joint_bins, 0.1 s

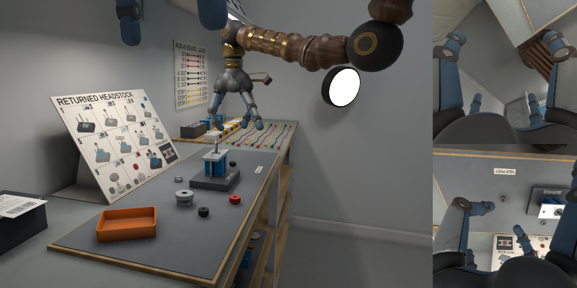R joints 22 8 15 97 -2 -104 -75, 501 -542 158, 0 -1 -100, 79 61 0, 66, tips 0 -43 179, 146 0 157, 0 43 178, -146 0 158. L joints -66 62 96 120 -63 -99 37, 558 205 368, 0 0 -100, 0 -100 0, 195, tips 0 110 179, 110 0 179, 0 -110 179, -110 0 179. Torso joints 681. Base. Camera 412 435 322, 14 -96 -23, -99 -15 0

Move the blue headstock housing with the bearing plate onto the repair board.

122 125 126 133 130 126 152 87 128 128 128 128 128 128 128 128 128 128 128 128 128 128 128 128 128 128 128 255 128 128 128 128 128 128 128 128 128 128 128 128 128 128 128 128
